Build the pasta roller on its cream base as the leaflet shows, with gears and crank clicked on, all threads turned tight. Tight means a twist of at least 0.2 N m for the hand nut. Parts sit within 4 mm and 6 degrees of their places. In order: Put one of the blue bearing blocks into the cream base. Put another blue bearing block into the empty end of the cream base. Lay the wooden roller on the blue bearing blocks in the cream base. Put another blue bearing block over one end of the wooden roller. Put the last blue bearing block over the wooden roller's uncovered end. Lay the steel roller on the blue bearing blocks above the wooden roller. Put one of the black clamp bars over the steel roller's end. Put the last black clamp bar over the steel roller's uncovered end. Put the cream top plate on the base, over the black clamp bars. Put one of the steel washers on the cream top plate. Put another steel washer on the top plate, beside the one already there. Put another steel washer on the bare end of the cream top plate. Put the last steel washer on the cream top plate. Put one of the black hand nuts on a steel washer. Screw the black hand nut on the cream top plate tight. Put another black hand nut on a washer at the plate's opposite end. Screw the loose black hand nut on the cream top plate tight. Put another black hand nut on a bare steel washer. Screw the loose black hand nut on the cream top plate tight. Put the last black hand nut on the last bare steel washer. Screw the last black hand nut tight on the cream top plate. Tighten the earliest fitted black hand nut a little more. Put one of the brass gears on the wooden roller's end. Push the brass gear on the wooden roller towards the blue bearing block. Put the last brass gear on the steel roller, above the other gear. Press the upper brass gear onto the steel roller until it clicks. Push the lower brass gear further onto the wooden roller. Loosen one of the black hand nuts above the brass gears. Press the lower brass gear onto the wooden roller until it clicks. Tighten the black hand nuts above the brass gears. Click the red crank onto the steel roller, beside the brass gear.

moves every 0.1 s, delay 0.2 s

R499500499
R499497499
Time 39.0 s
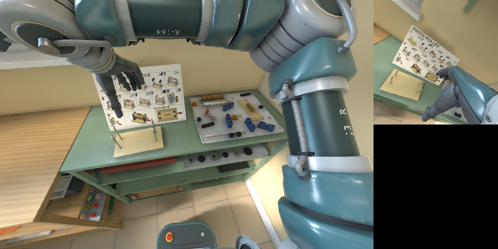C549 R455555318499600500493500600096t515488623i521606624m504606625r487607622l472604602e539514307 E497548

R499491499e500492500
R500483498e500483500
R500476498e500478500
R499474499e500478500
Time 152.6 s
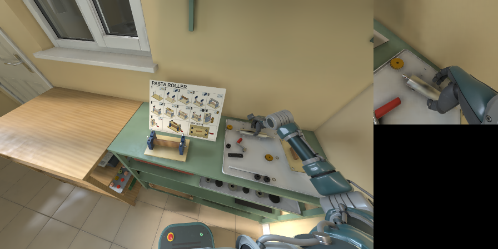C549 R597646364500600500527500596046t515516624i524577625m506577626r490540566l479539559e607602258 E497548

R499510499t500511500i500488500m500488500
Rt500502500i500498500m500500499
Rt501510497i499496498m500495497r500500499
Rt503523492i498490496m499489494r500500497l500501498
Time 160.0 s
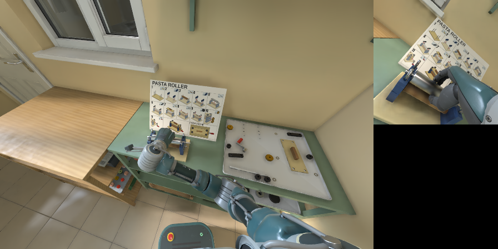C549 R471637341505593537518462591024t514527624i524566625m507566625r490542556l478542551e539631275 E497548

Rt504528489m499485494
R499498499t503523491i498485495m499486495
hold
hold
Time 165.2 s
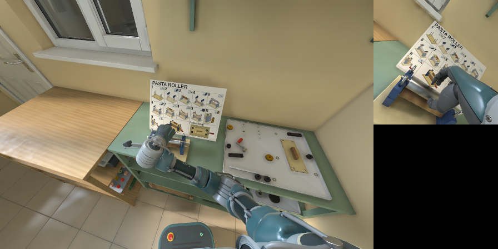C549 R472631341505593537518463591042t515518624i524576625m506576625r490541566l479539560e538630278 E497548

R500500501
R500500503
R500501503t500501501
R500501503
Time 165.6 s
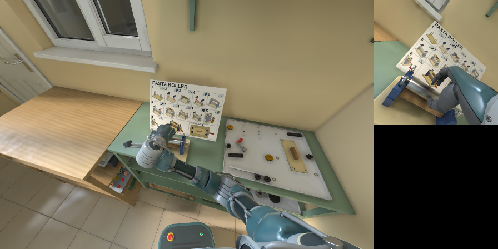C549 R472631342505593537518463591043t515518624i524576625m506576625r490541566l479539560e538630278 E497548

R500500503t500500501
Rt500501500
R500500498
R500500499t501503499
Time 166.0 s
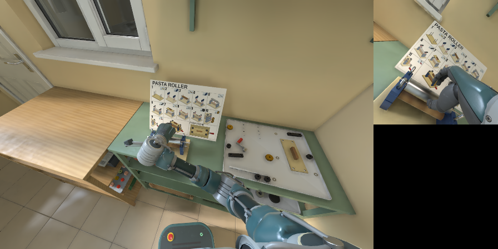C549 R472631344505593537518463591045t515516625i524576625m506576625r490541566l479539560e538629279 E497548

Rt501503499
hold
Rt500504499
Rt500504500
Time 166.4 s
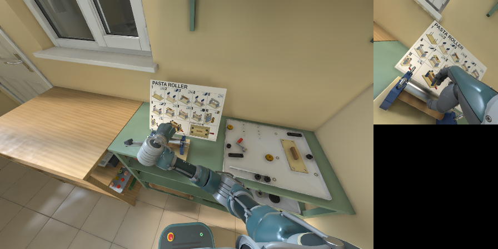C549 R472631343505593537518463591045t515516624i524576625m506576625r490541566l479539560e538629278 E497548

hold
Rt500505500
hold
hold
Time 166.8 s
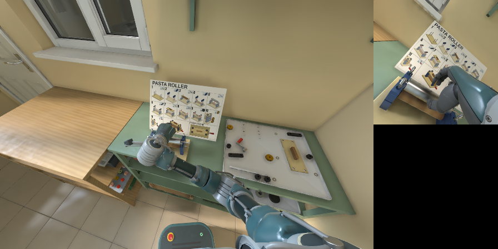C549 R472631343505593537518463591044t515516624i524576625m506576625r490541566l479539560e538629278 E497548

hold
R499499497t500505500
R499496494
R500486495
R504476496t500501500i500497500m500497500
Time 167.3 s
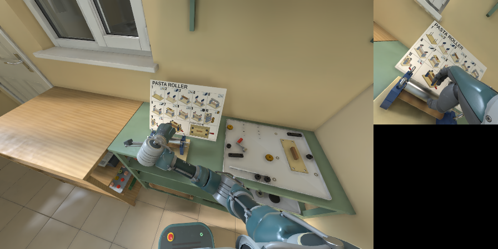C549 R472631343505593537518463591042t515519624i524576625m506576625r490541566l479539560e538629278 E497548

R522475495497499500500t500498500i500495500m500495500
R541480493495498500500i500495500e529498502
R554488491494498500500t500504500i500499500m500499500e541500496
R558495490494499500500t501516497i499495499m500495498r500500499l500501498e546501489
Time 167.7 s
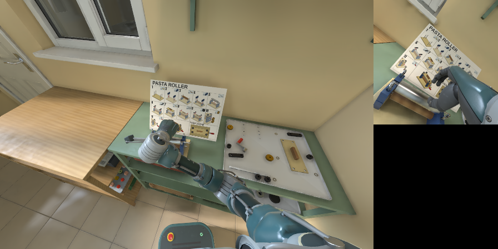C549 R479622341505594535517465592037t515520624i524572625m506572625r490541566l479539560e539629280 E497548

R558501490493499500500t500504500i500499500m500498500r500500501l501500500e548501483
R557505490493498500500t501509498i499493499m500494499r500500499l500500499e550500478
R556510490494498500500t500494501i500501500m500501501r500500501l500500501e552498473
R555514491494498500500t500495501e553494468
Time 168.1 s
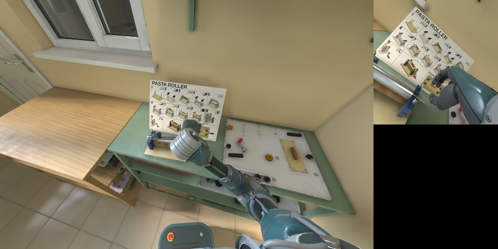C549 R503621337503597526515474595025t515529624i523569625m506569624r490540566l479539559e558629276 E497548

R555516491493498500500e552489464
R554517491493499501500e551485461
R554518490494499501500
R554518491494498500500
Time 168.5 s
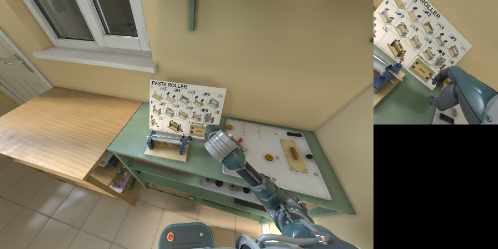C549 R528627333502599517512483598030t515524624i523569625m506569625r490540566l478539560e580626262 E497548

R555518491494498500500
R554518491494499500500
R551517491494499500500
R547515493495499500500
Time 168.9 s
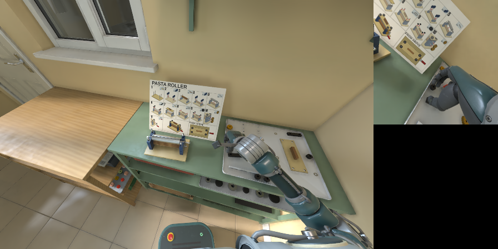C549 R552635330501600508510492599030t515524624i523569625m506570625r490540566l478539560e600616245 E497548

R536512494496499500500
R524508496497499500500
R512504498
hold
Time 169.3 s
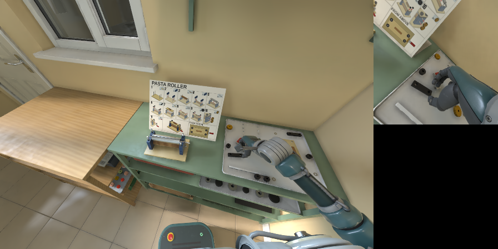C549 R570641327500600501508499600030t515524624i523569625m506570625r490540566l478539560e611603233 E497548

hold
hold
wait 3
R496506502
R494512505
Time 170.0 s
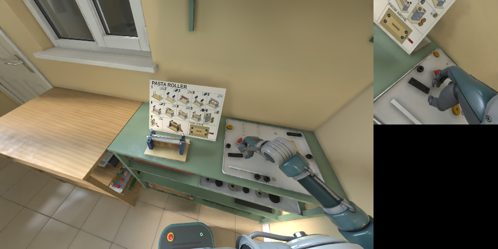C549 R572642327500600500508500600030t515524624i523569625m506570625r490540566l478539560e612602231 E497548

R494518506500501500500
R496520504t500504500i500499500m500498500
R498519501t500506500i500493500m500492500
R499514499i500490500m500490500
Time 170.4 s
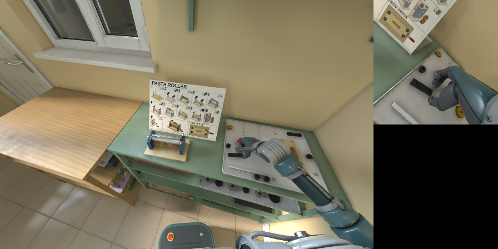C549 R571647329500600500508500600030t515524624i523569625m506570625r490540566l478539560e610605233 E497548

R499508499t500505500i500496500m500495500
R498502499t500504500i500496500m500496500
Rt500505500m500498500
Rt500504499i500499500m500498499
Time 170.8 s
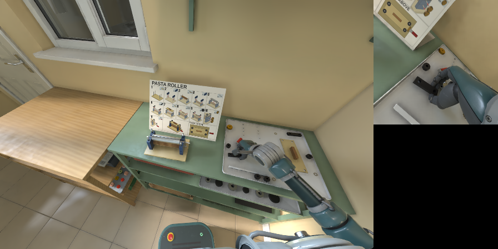C549 R570653329500600500509500600017t515529625i523562625m506561625r490540566l478539560e608608232 E497548

Rt501510497i500497499m500496498r500500498l501500498
Rt502517494i499494497m499492496r500500497
R500501500500500500500t502518493i499493497l501500497
Rt502518494i499492497m499490496r500500497
